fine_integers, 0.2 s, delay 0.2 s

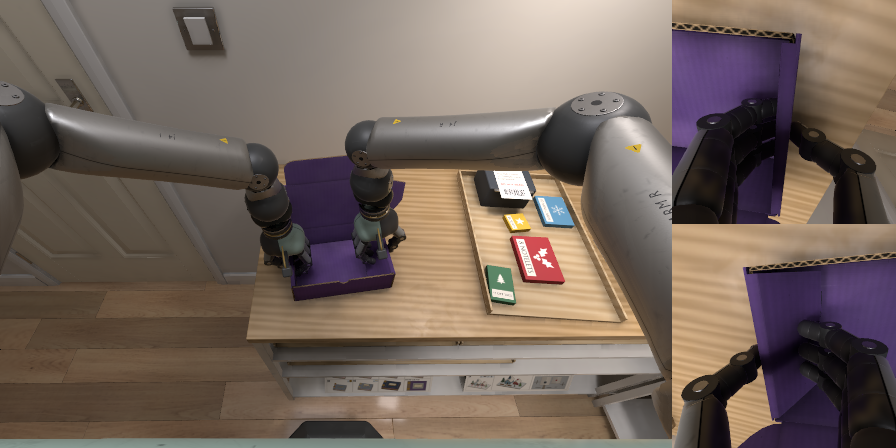R 543 -100 858, 1 -17 -99, -15 98 -17, 29, tips 0 -25 145, 23 22 146, 0 21 146, -23 22 146. L 514 103 838, 2 -8 -100, -15 98 -9, 3, tips 0 11 141, 23 -9 144, 0 -9 145, -23 -9 144. Base. Head 0 53. Camera 127 2 1505, 60 0 -80, 0 -100 0
54262,-9997,85802,2290,-31193,2613,2891,0,-2519,14480,2303,2152,14599,0,2142,14611,-2303,2214,14627,51431,10347,83834,-2387,31154,-1347,277,0,1150,14094,2303,-897,14450,0,-897,14462,-2303,-901,14409,0,0,0,2,9204

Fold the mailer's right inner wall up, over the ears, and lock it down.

54476,-10209,85737,2305,-31224,2737,1312,0,-2093,14413,2303,2147,14660,0,2044,14596,-2303,2053,14623,51128,10349,82583,-2393,31257,-1240,0,0,-1423,12699,2303,453,13937,0,535,13854,-2303,539,13854,0,0,0,29,9197
